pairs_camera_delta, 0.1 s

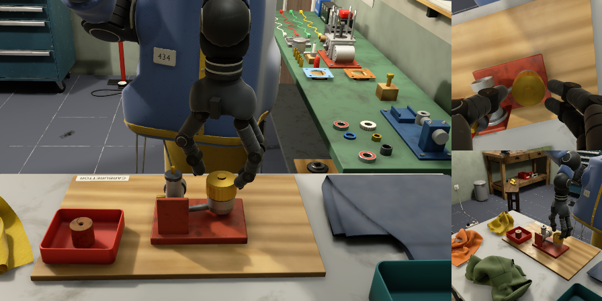R -9 34 833, -3 87 49, 96 16 -22, 57, tips 0 -40 176, 15 40 178, -15 40 178. Camera 563, 3 -87 -49

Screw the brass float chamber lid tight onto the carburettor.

position x=+0 y=+1 z=-1 rotation rx=+0.8 ry=-20.8 rz=-11.8 grip=+1 thumb thumb_x=+0 thumb_y=+0 thumb_z=+0 index index_x=+0 index_y=+0 index_z=+0 middle middle_x=+0 middle_y=+0 middle_z=+0
